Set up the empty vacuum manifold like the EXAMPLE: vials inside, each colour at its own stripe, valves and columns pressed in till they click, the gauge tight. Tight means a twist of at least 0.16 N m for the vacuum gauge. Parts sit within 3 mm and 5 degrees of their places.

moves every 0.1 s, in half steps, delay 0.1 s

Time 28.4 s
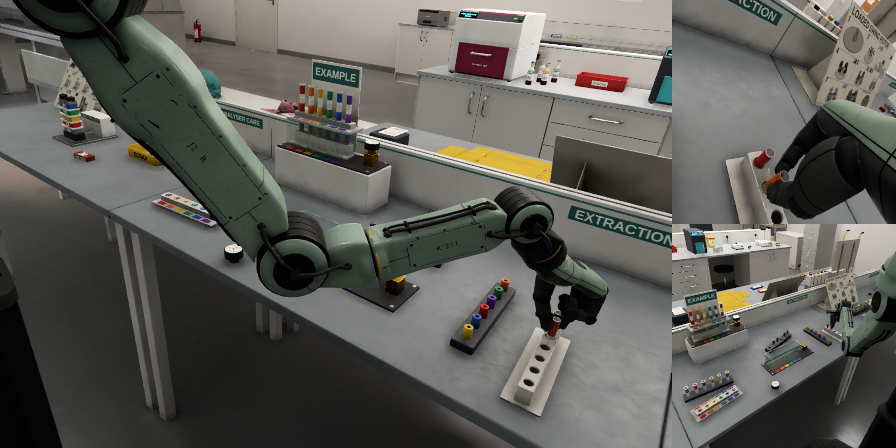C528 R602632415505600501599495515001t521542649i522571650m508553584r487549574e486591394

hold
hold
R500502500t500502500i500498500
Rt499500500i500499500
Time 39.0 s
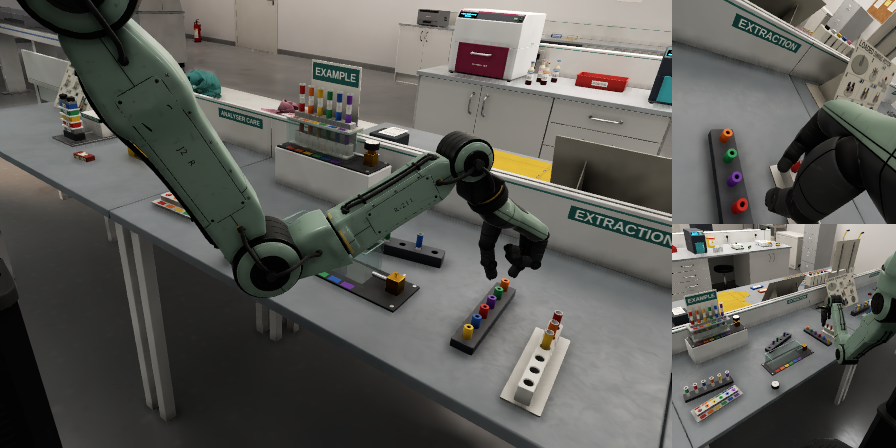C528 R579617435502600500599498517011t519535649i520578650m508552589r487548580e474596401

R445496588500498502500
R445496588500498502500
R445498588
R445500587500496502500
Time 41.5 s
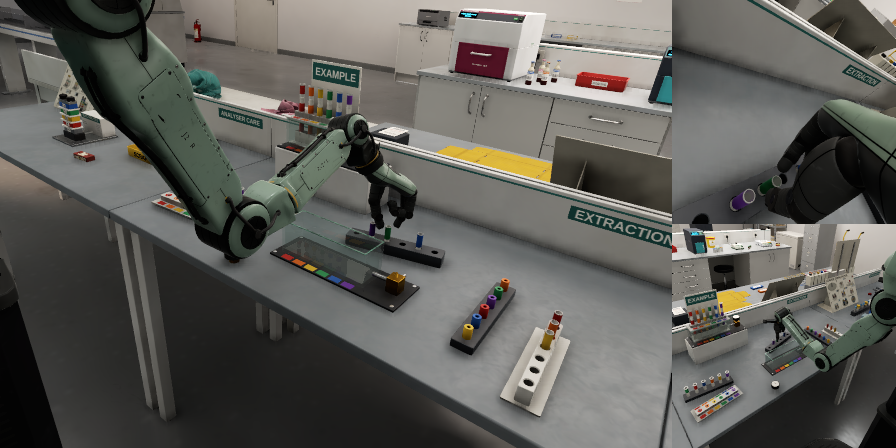C528 R536631503500600500597500524011t519535649i520578650m508552589r487548580e459596424

R500518500i501494500
Rt500505500i501493500
Rt500505500i500494500
Rt500501499i500497499
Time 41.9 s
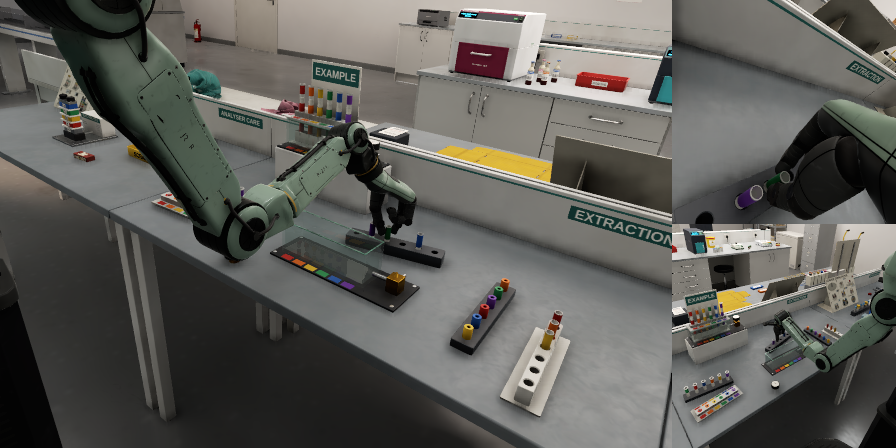C528 R536635503500600500597500523002t519540649i521571651m508552589r487548580e458596424

Rt500503498i500497498m500500498r500500498
Rm500500497r500500497
Rt501505499i501496499m500500496r500500497
R500496500r500501497
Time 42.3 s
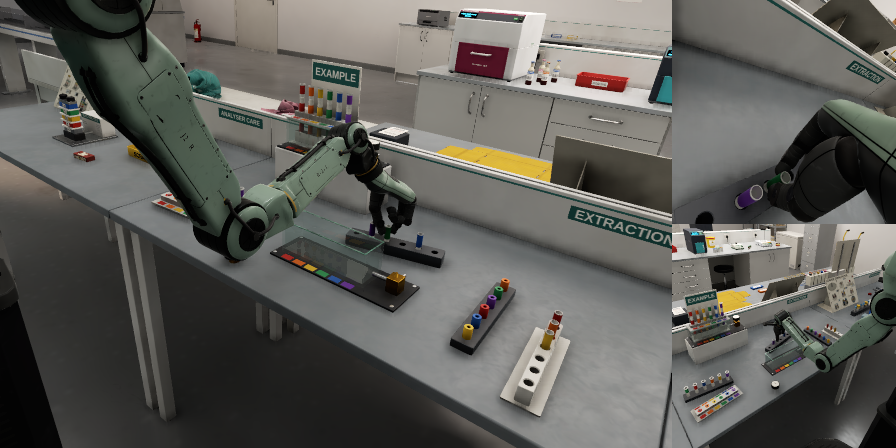C528 R536635503500600500597500523001t519541648i521570650m508553587r487548577e458596424

R500490500
R500482500
R500474500
R500466500
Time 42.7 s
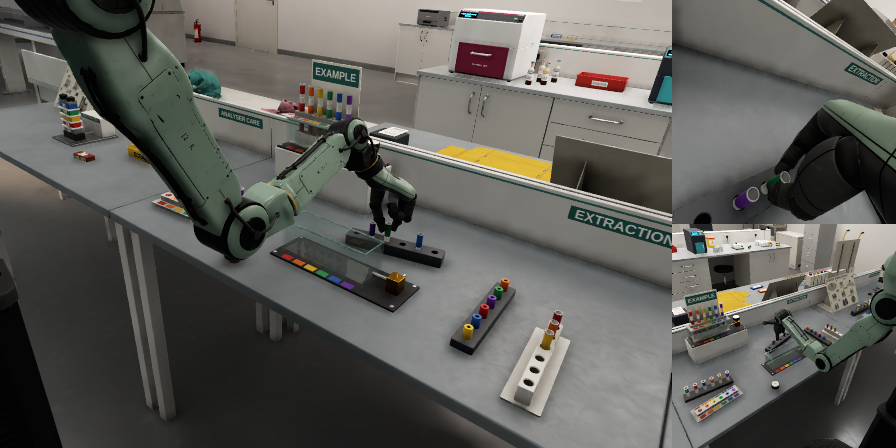C528 R536632503500600500597500523001t519541649i522570650m508553585r487549575e458596424

R501460496
R510458484
R520460463
R535466440500502502500
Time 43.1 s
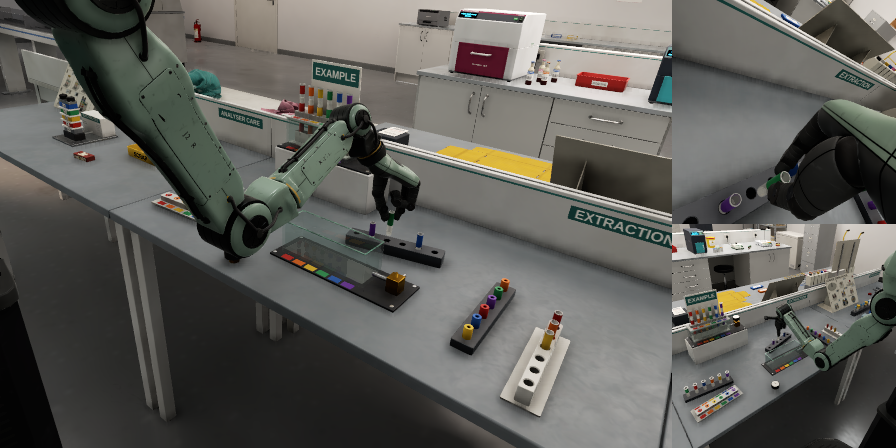C528 R537623500500600500597499524001t519541649i522570650m508553585r487549575e459595425

R546472420
R550478408500502500500
R550482406500504500500
R550484406
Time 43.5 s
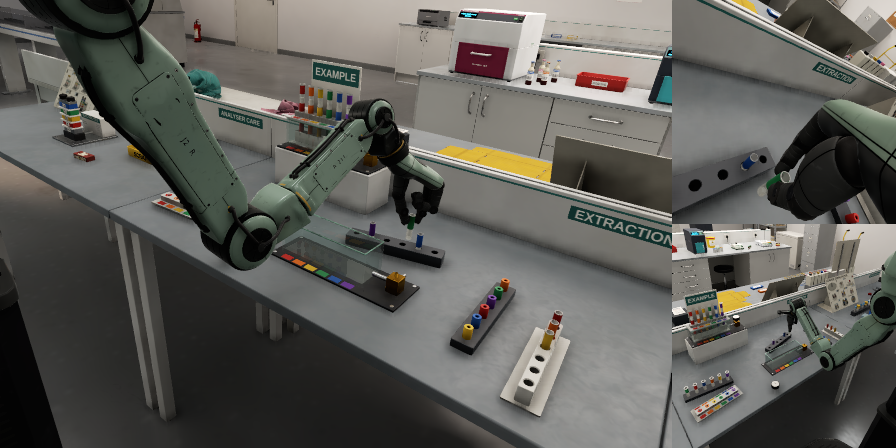C528 R547617482500600501598500522001t519541649i522570650m508553585r487549575e462597418

R552488407
R552492407498502500500
R552492407
R552494407500502500500
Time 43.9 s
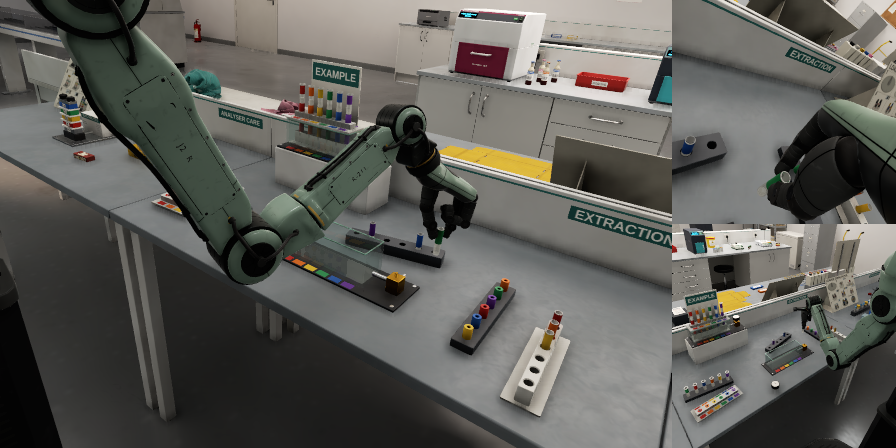C528 R559615461500600501598500521001t519541649i522570650m508553585r487549575e466598410

R550496406498504500500
R551498404
R552498407
R552500407500502500500
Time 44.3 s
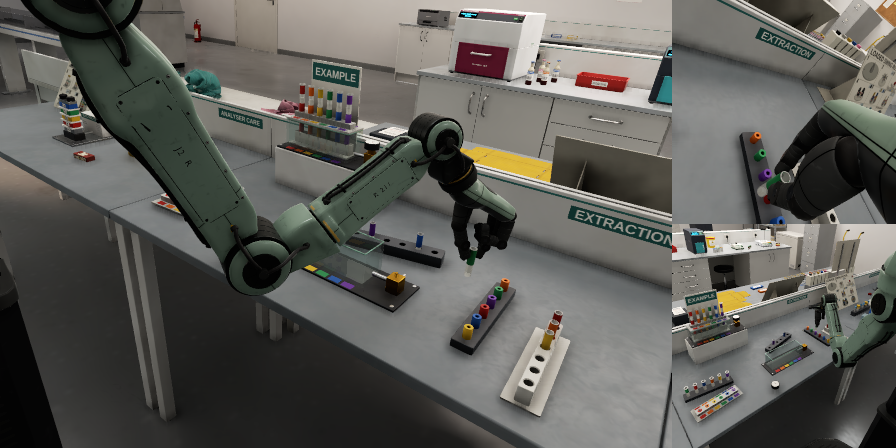C528 R570614440500600500598500519001t519541648i522570650m508553585r487549575e470598403

R553502405
R553504405500502498500
R550508406498504498500
R547512412
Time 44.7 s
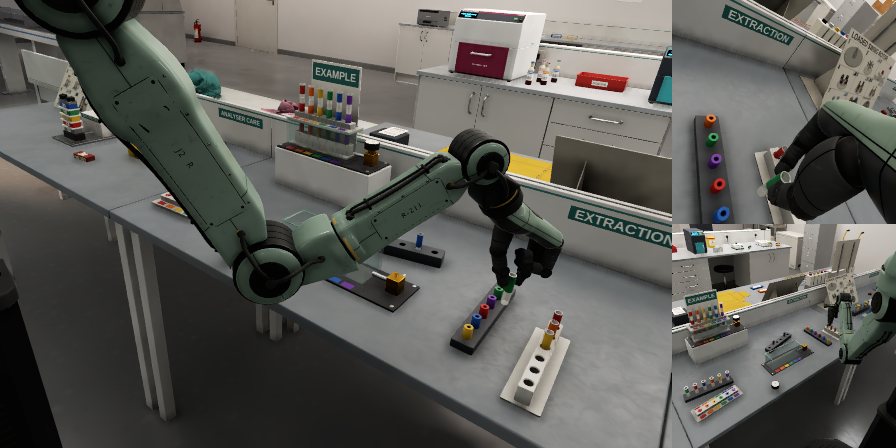C528 R582615419500600501598500518001t519541648i522570650m508553585r487549575e477596396

R544516419
R536524436500502500500
R526528454500504500500
R513528478
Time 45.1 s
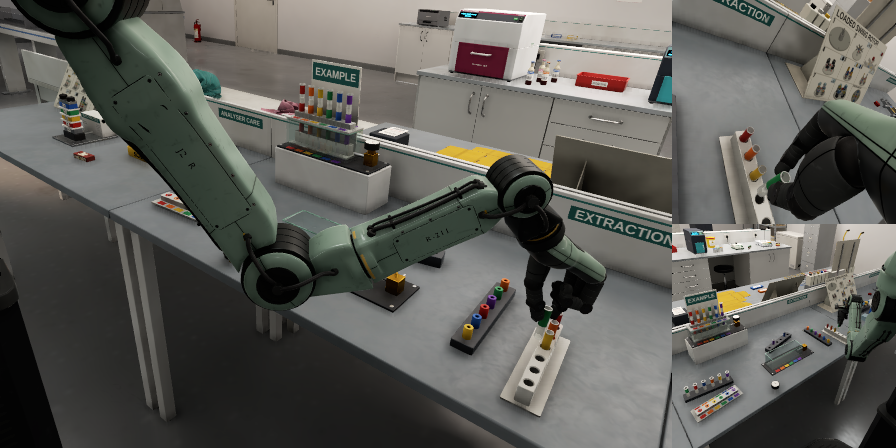C528 R591619403499600500599501516001t519541648i522570650m508553585r487549575e482594389

R501526494
R498516502
hold
hold
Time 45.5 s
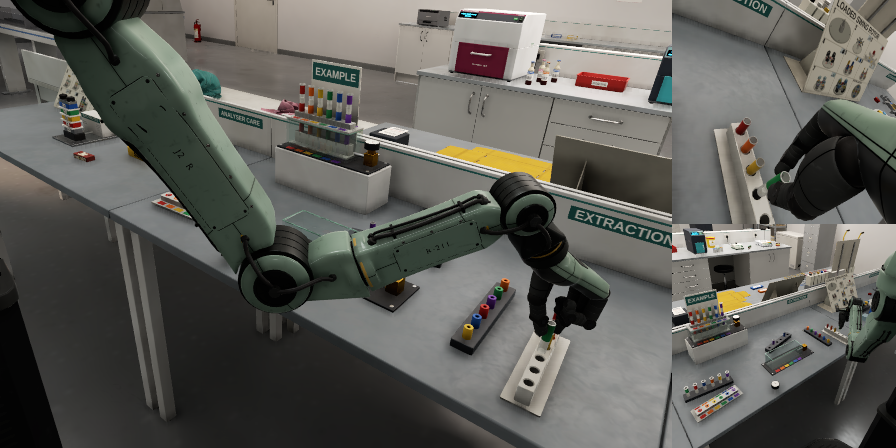C528 R592624401500600500599500515001t519541648i522570650m508553585r487549575e481594388

hold
R498506500501500496500
R498514500501500494500
R498516498
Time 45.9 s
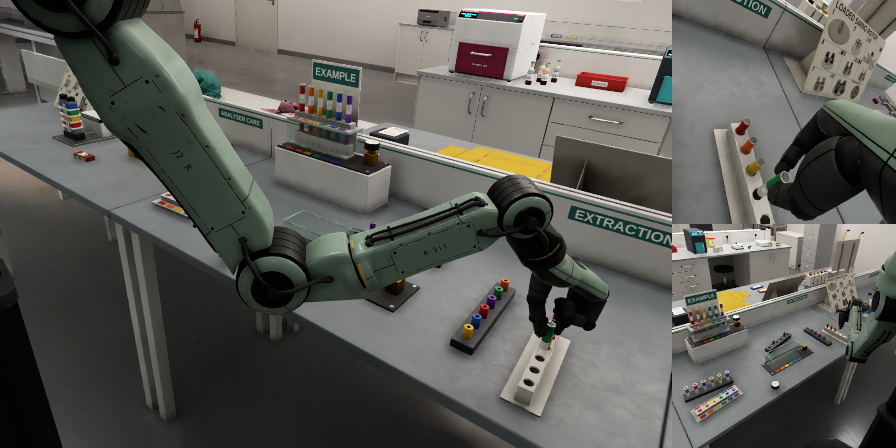C528 R591625401501600500599499515001t519541648i522570650m508553585r487549575e480594388

R498514498
R500518500
R500522500
R500522502
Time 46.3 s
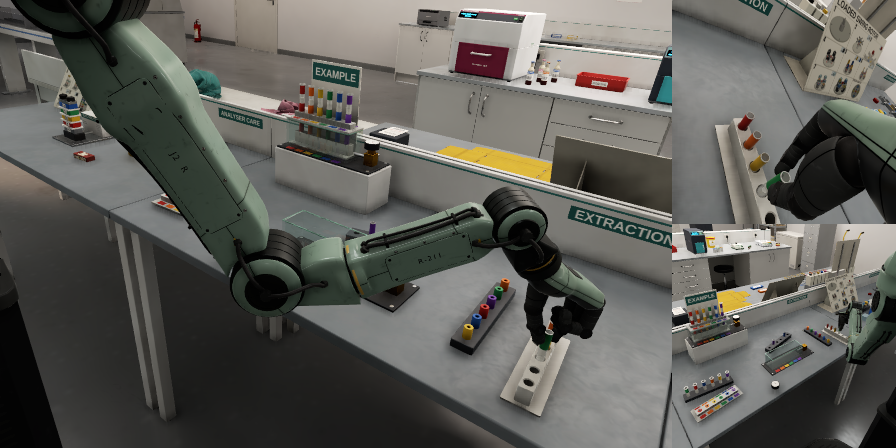C528 R591629401502600501599498515001t519541648i522570650m508553585r487549575e478595388

R500522500
R500520500
R500514500
hold
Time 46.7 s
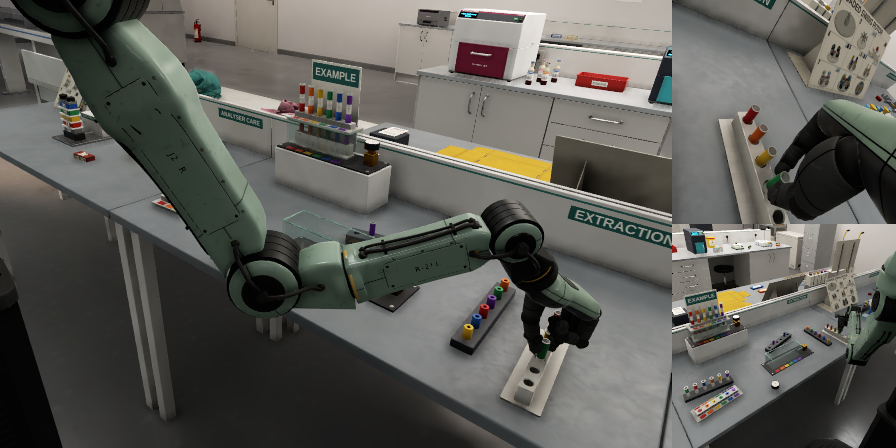C528 R592633401502600501599498515001t519541648i522570650m508553585r487549575e477596388

hold
hold
R500502500t501502500i500498500
Rt500501500i500499500
R500502500t500499500i500501500
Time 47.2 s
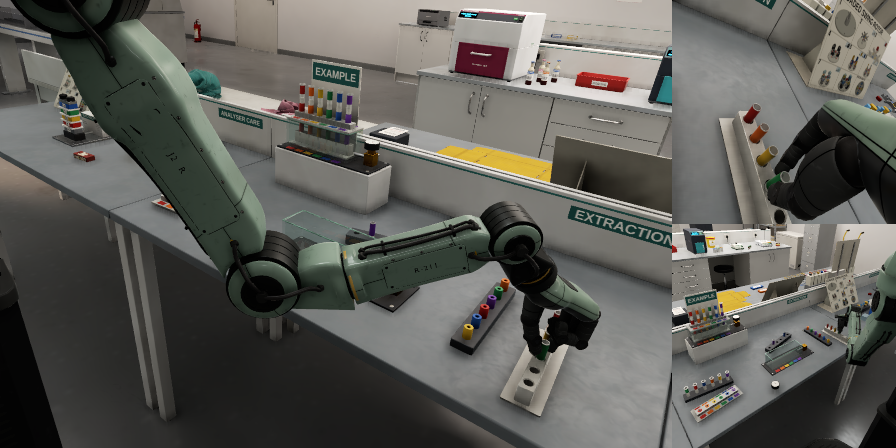C528 R592634401502600501599498515001t519541649i522570651m508553585r487549575e477596388

R500500500
R498490500t500499500i500501500
R500478500t500499500i500502500
R500466500t500495500i499505500
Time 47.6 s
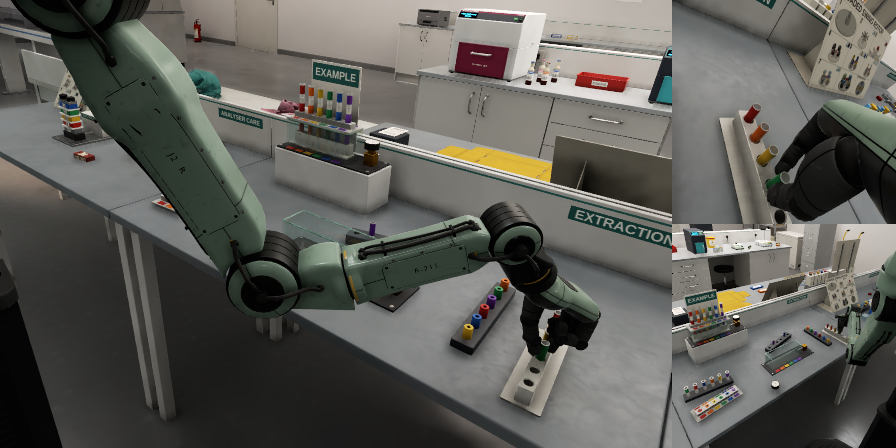C528 R591633401502600501599498515003t519540649i522571651m508552585r487549575e477596388

R499456504t500494500i499506500m500500502r500499502
R492456521t500496500m500500503r500499504
R483458541
R474466566m500500502
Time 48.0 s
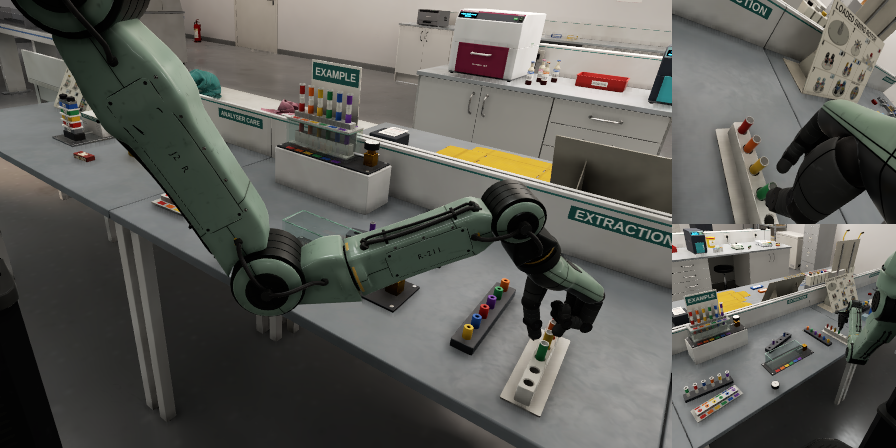C528 R591625403503600501599497515011t519534649i521577651m508552587r487548577e479595389

R467472587i500500499m500500502r500500501
R463480597r500500501
R461486596
R461490596
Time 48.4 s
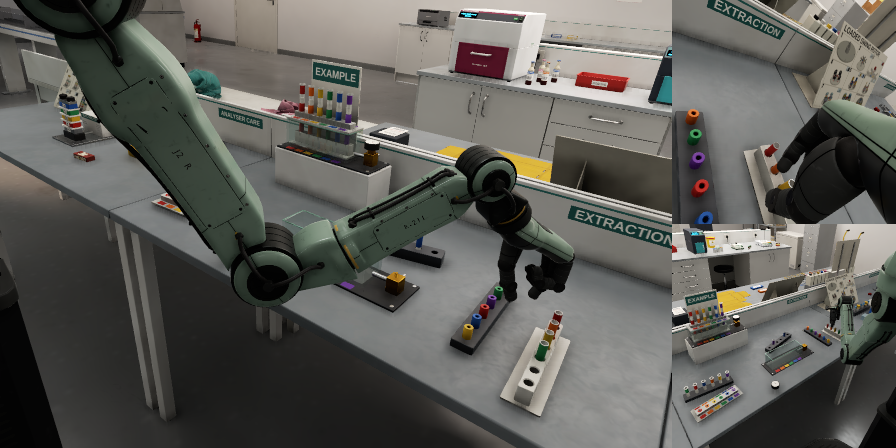C528 R584618420503600501599497515011t519534649i521577650m508552589r487548579e476596395

R461492596
R463494597500498502500
R463496597
R461498596502500502500
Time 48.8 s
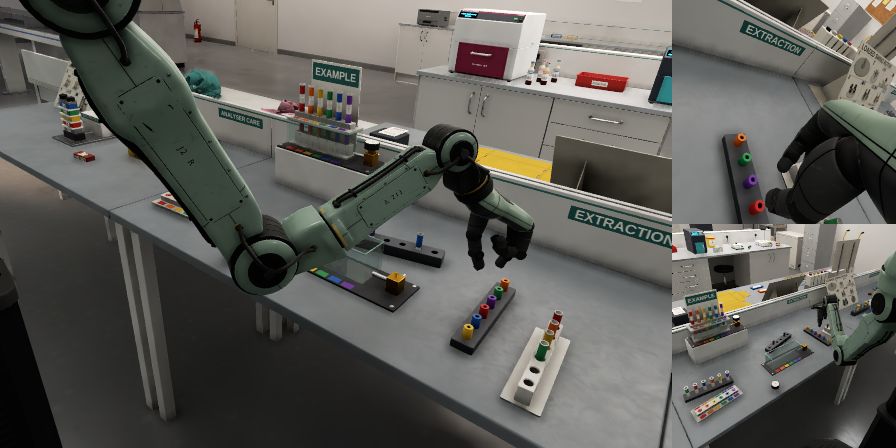C528 R575616442502600500599498515012t519534649i521577650m508553590r487548580e473597403

R461500596
R461500596
R461502596
R461506596
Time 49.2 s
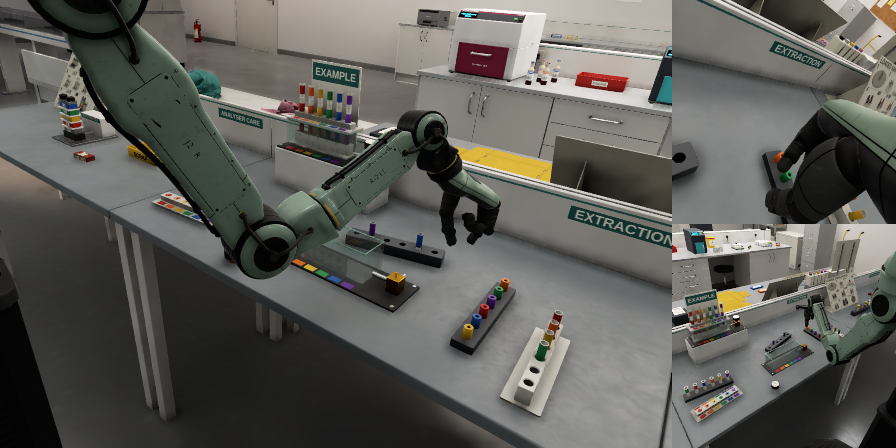C528 R567616463501600500599499515012t519534649i521577650m508553590r487548580e471595412

R461510596500500502500
R465514591
R468518583
R474526564
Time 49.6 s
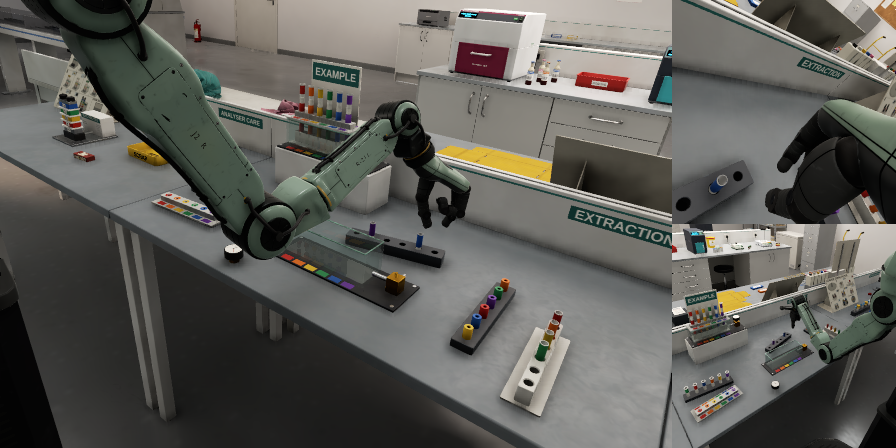C528 R559618484501600500599500515012t519534649i521577650m508553590r487548580e470593422

R482530545
R491530523
R497526505
R498516498
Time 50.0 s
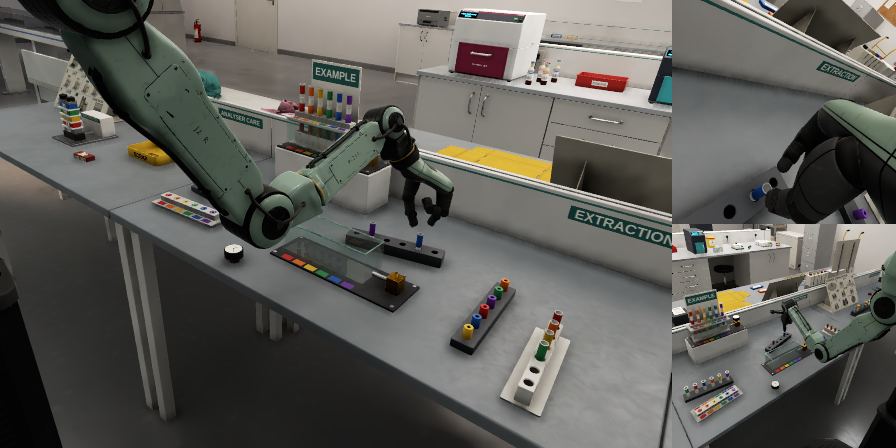C528 R555624495500600500599500515012t519534649i521577650m508553590r487548580e468591426

hold
hold
hold
R500506500
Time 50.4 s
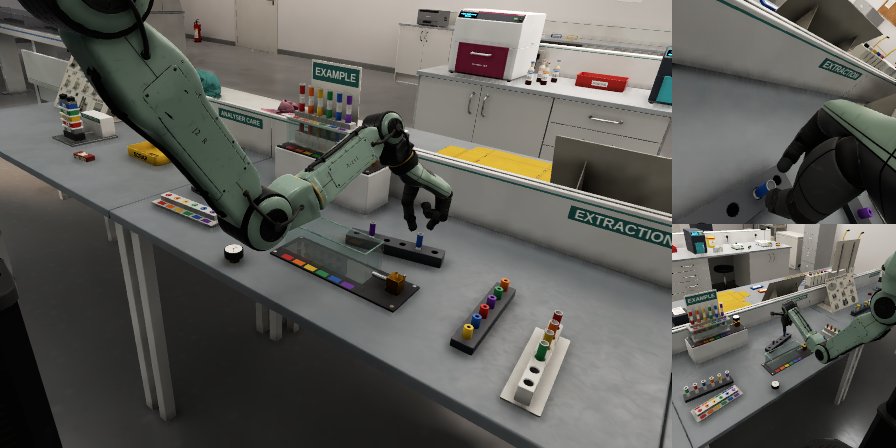C528 R554626495500600500599500515012t519534649i521577650m508553590r487548580e468592425

R500514500
R500528500498500502500
R500538500t501502500
R500530500500500500500t501506500i500497501
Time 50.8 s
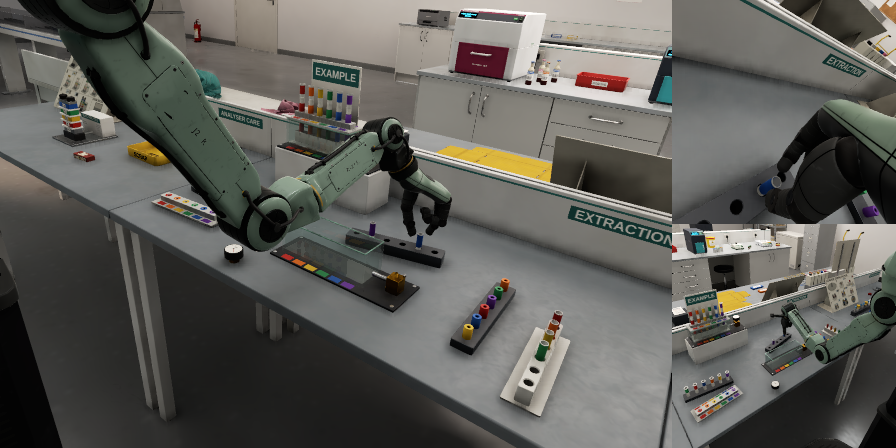C528 R554631495500600499599501515011t519534649i521577650m508553590r487548580e468592425

R500516500
Rt500505500i500495500
Rt500505500i501493500
R500500500t500504500i501494500
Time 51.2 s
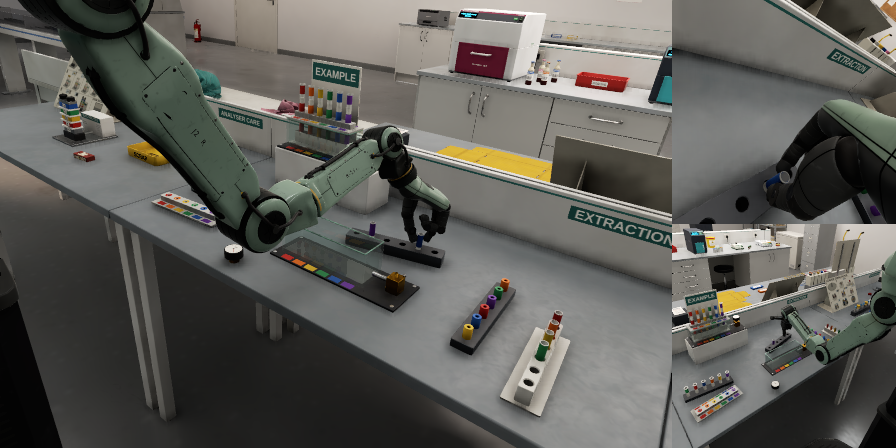C528 R554634495500600499599500515003t520541649i521573650m508553590r487548580e467592425

Rt500502499i500497499
Rt500503498i500497498m500500497r500500498
Rt500503499i500498499m500500496r500500497
R500496500t500504499i500497499r500500497
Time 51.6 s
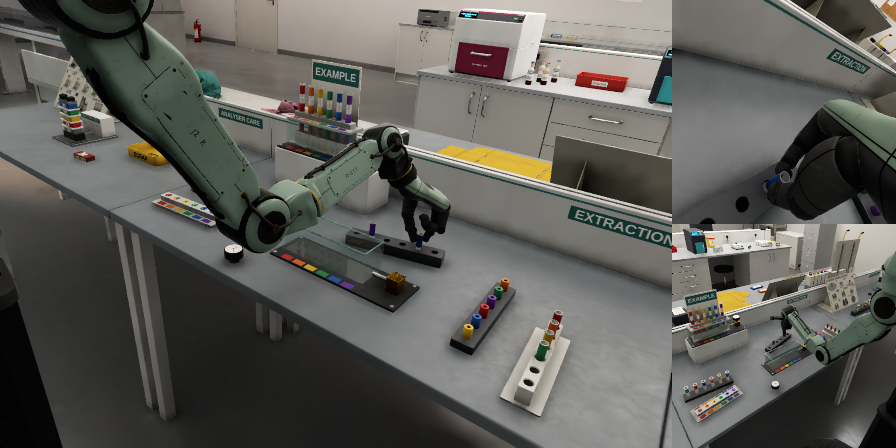C528 R554634495500600500599500515001t519542648i521571650m508553588r487548578e467593425

R500490500m500500497r500501497
R500480500
R500474500
R500468500
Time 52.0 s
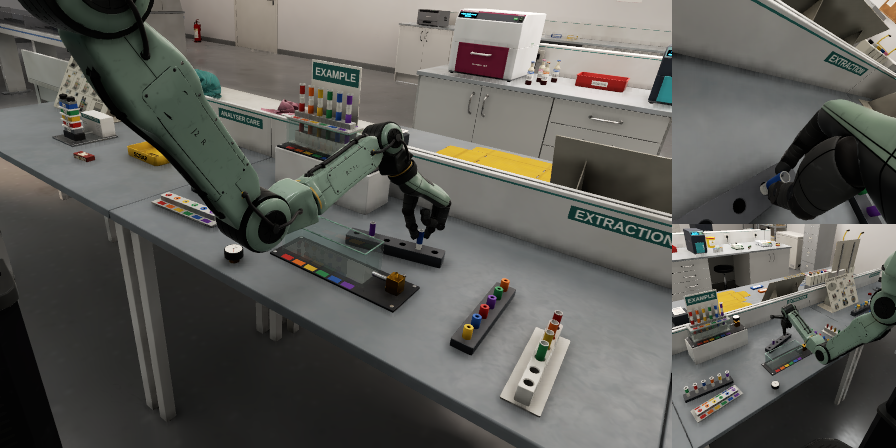C528 R554631495500600500599500515001t519542648i521571650m508553584r487549575e467592425

R503460496
R506458481
R513460460
R522464433
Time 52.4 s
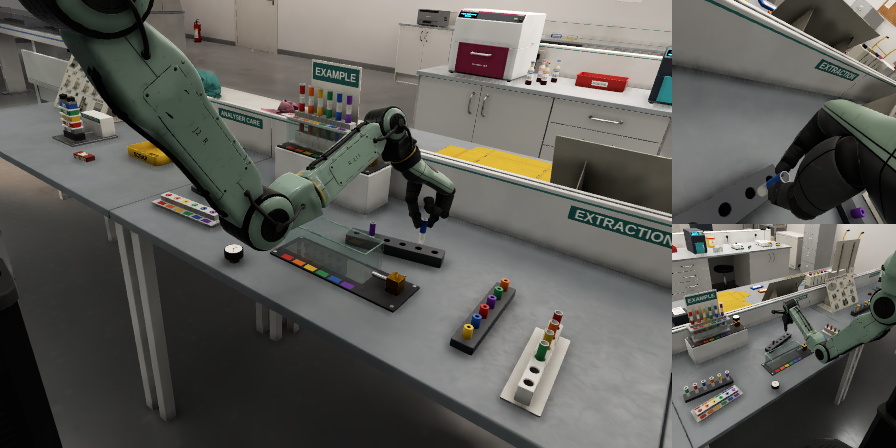C528 R555623492500600500599500515001t519542648i521571650m508553584r487549575e468592425

R529470412
R531478400
R534482397
R534484397
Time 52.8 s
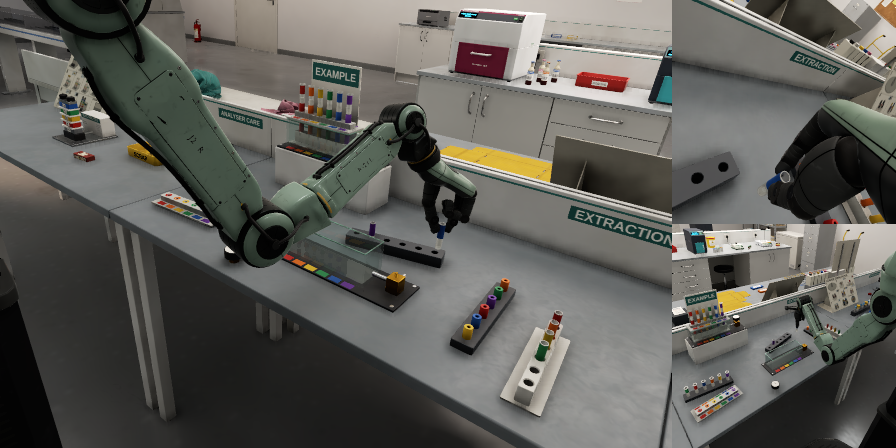C528 R562617472500600500599500515001t519542648i521571650m508553584r487549575e470594417

R532490396
R534492397500500500500
R534494395
R534496395t502504499
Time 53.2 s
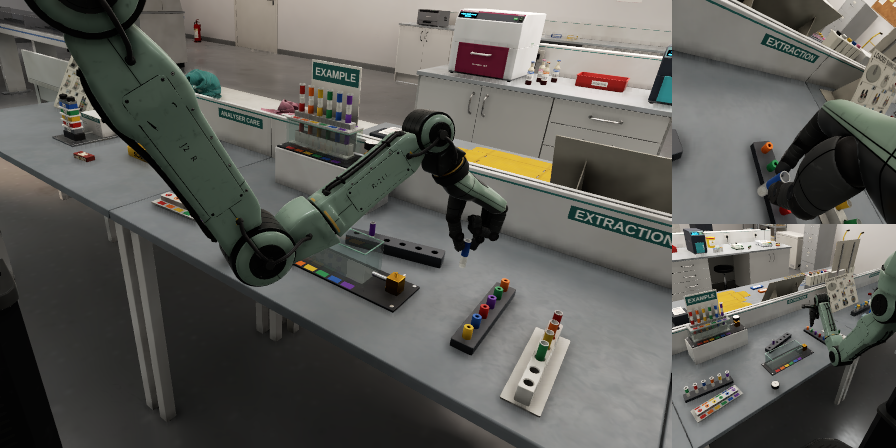C528 R569614449500600500599500516001t519542648i521571650m508553584r487549575e471597407

R534496397
R534498397
R534500397
R534504395
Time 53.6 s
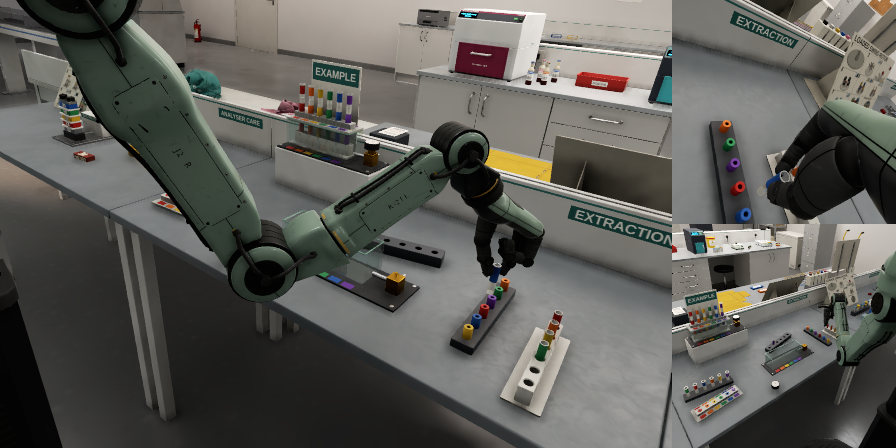C528 R576614426500600500599500516001t520542648i521571650m508553584r487549575e474597398

R534508395
R531512400
R529516410
R521524429
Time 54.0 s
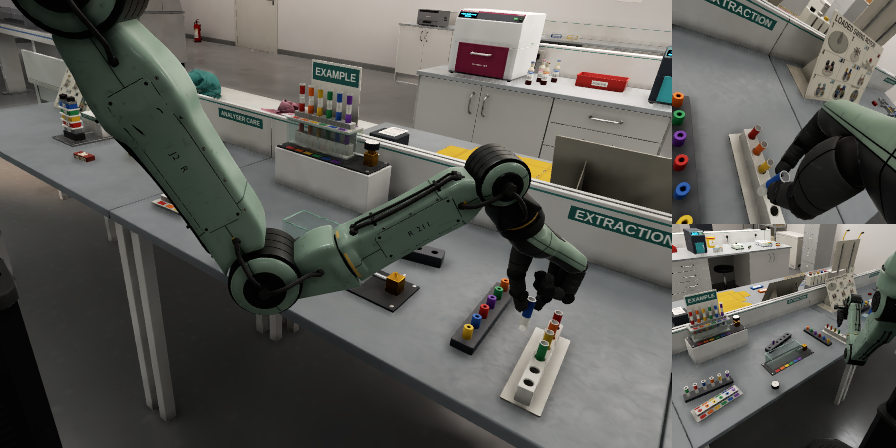C528 R584616403500600500599500516001t520542648i521571650m508553584r487549575e477596390

R515530450
R507530475
R501526494
R500516500
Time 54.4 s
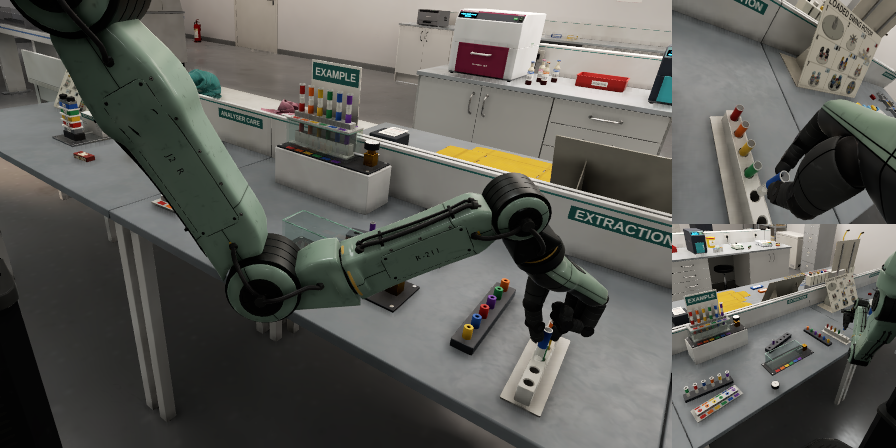C528 R587622394500600500599500516001t520542648i521571650m508553584r487549575e478596385

hold
hold
R498508498501500496500
R496514497
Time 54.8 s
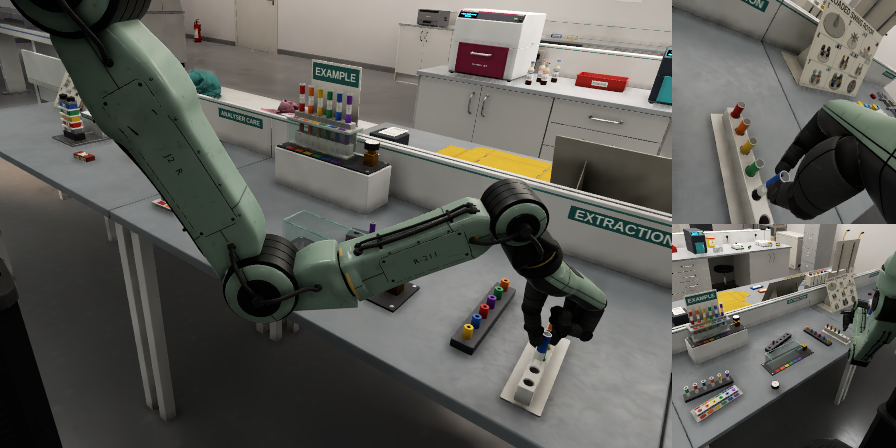C528 R587624394500600500599500515001t520542648i521571650m508553584r487549575e477596385

R496516497501500496500
R500514500
R500518500
R500520500
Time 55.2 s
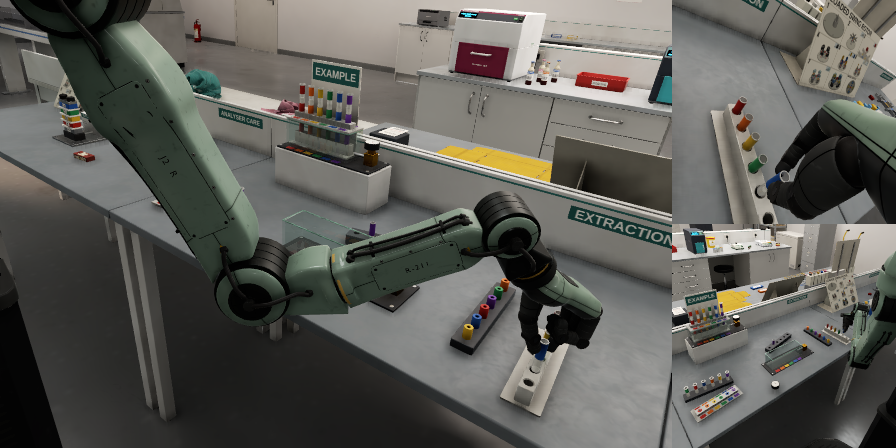C528 R586627393503600501599497516001t520542648i521571650m508553584r487549575e474598385

R500524500
R500524500t500503499
R500518500
R500512500
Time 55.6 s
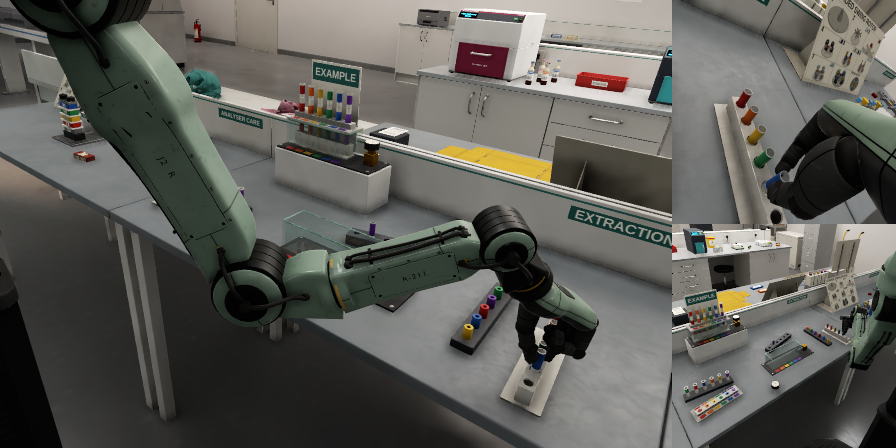C528 R586632393502600501599498516001t520542648i521571650m508553584r487549575e473598385

R500506500
hold
hold
R500502502t500502500i500498500
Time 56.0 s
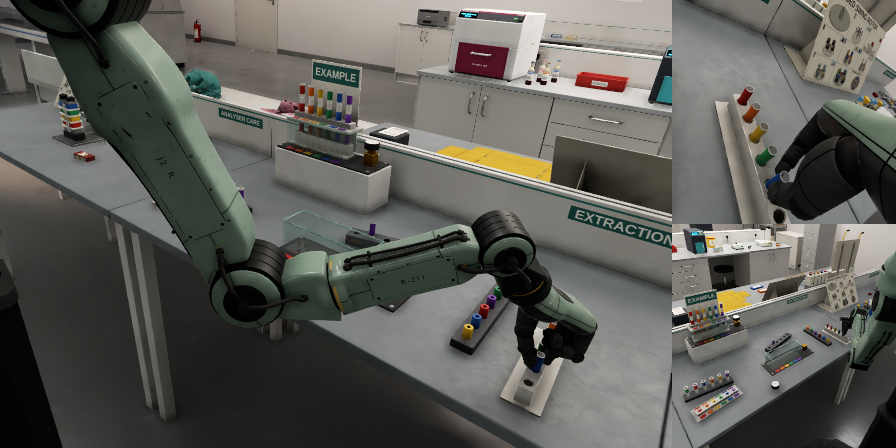C528 R586634393503600501599497515001t520542648i521571650m508553584r487549575e473598385

Rt501500500i500499500
Rt500499500i500501500
hold
R500492498t500499500i500502500
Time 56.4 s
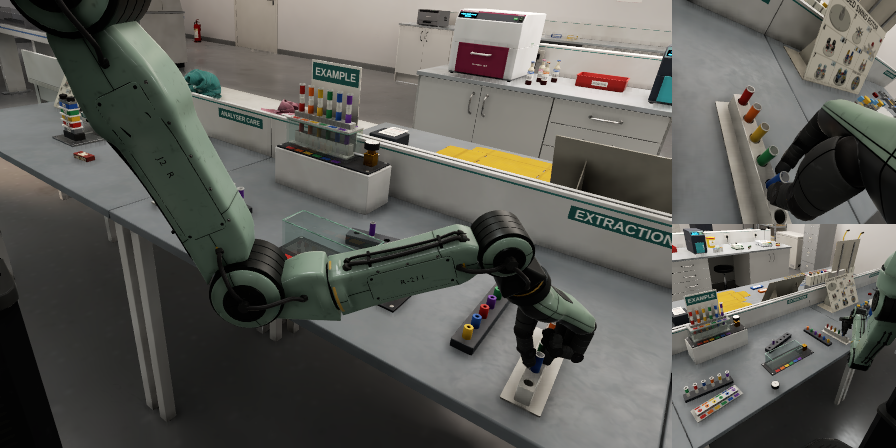C528 R586634394503600501599497516002t520541649i521571650m508553584r487549575e472598385

R500480500t500499500
R500466500t500495500i499505500
R497458504i499505500m500500502r500499502
R490456520t500496500m500500503r500499504
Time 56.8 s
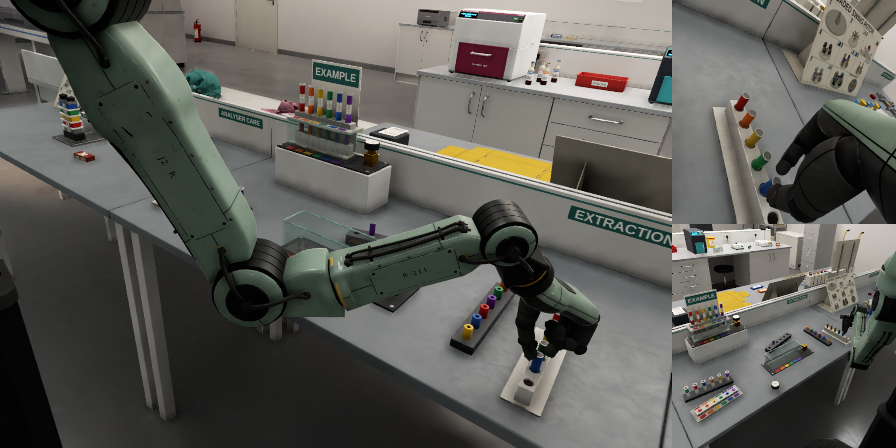C528 R586628393503600501599497515007t520538649i521575650m508553584r487549575e473598385

R477462542500500502500m500499504
R464470566m500500503
R455474587r500500501
R452480594r500500501
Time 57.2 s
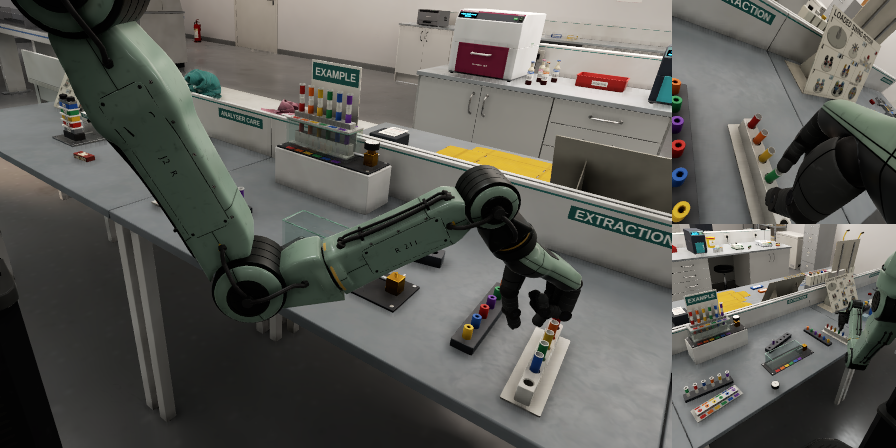C528 R580620405503600500599497515011t519535648i520578650m508552589r487548579e472599388

R452486594m500500501
R452490594502500502500
R452492594
R450494594
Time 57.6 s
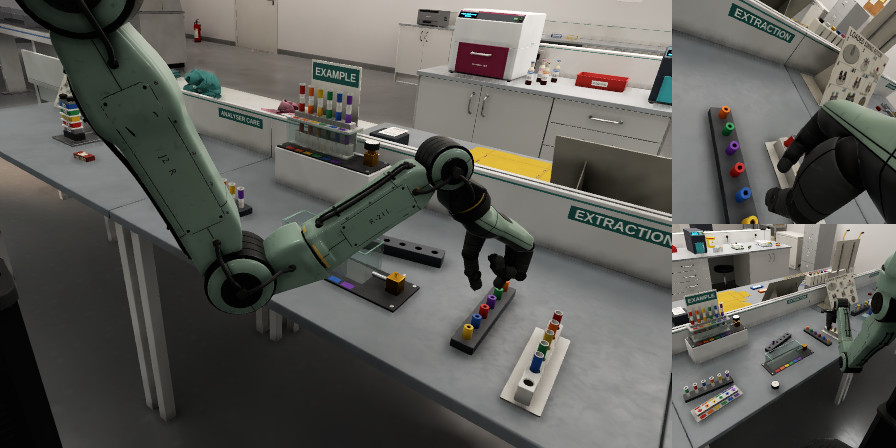C528 R569617426502600501599498515011t519535648i520578650m508552589r487548580e466600395

R450494594500500502500
R452496594
R452496594
R452498594
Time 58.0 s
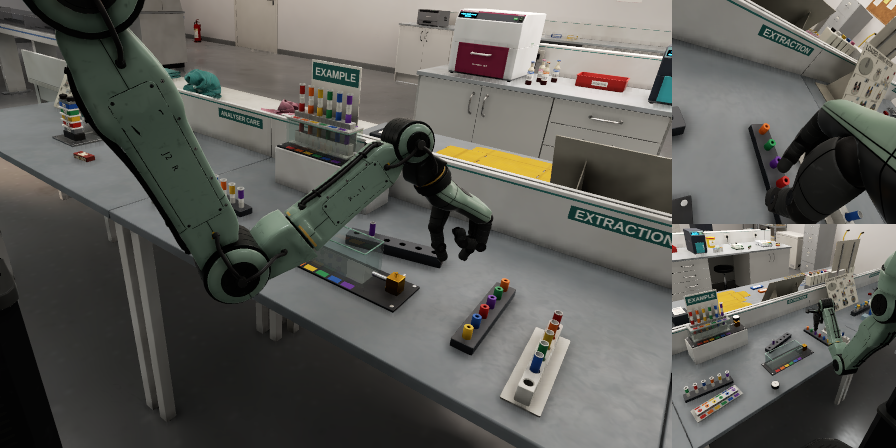C528 R558616447502600500599498515011t519535648i520578650m508552590r487548580e462601402

R450500594
R450500594
R452502594
R452504594
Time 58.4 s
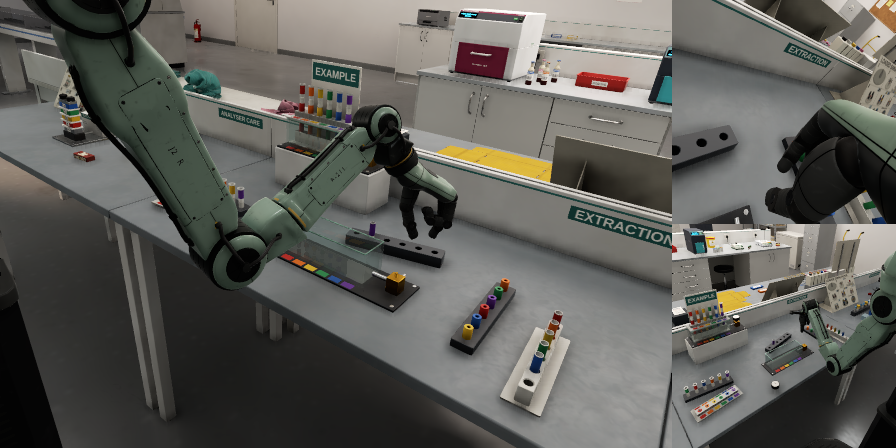C528 R547616468502600500599498515011t519535648i520578650m508552590r487548580e460600409

R450506594500500502500
R450506594
R452510594
R455512589
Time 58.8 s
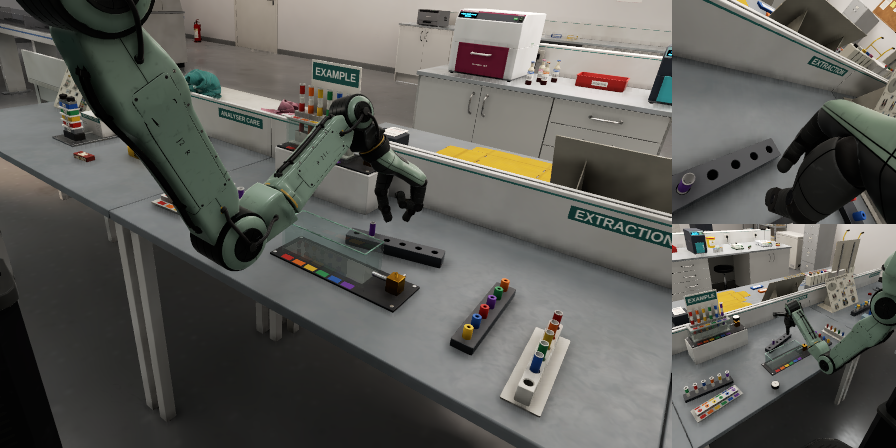C528 R536618489501600499599499514011t519535648i520578650m508552590r487548580e458598419

R456516581
R466524564
R476530546
R487528524
